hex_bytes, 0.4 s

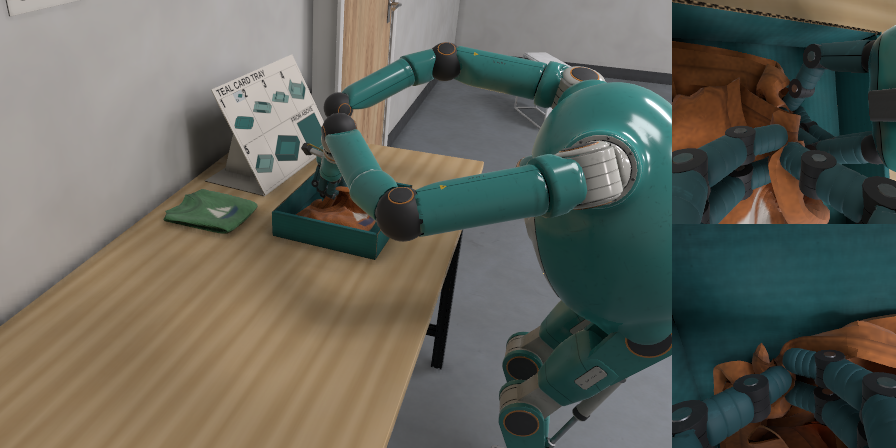R 8 720 1422, -6 99 -16, 93 -1 -38, 0, tips 0 -4 141, 12 8 144, -12 7 145. L 14 655 1364, -3 83 56, 45 -49 74, 0, tips 0 5 141, 12 -6 144, -12 -8 144. Base. Camera 1548, 2 48 87, 100 -3 0

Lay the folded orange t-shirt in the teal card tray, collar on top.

8047FE803800800800F548006C88988008ED8638008F9864800800800800800800FFF800800800800800800800800800800800800
